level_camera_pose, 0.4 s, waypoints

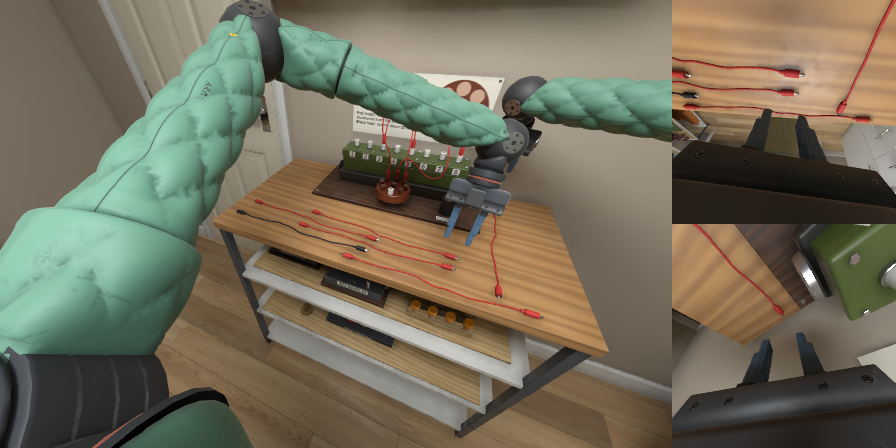R 494 324 665, 29 92 26, -66 0 75, 34. L 278 373 406, -24 92 -32, 81 0 -58, 34. Base. Camera 1305, 0 64 77, 100 1 0
R624581416529592526434500575034 L569593352476592468581500442034 B500500500

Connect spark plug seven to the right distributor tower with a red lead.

R632603420528576559410500543034 L590603330472576441591500458034
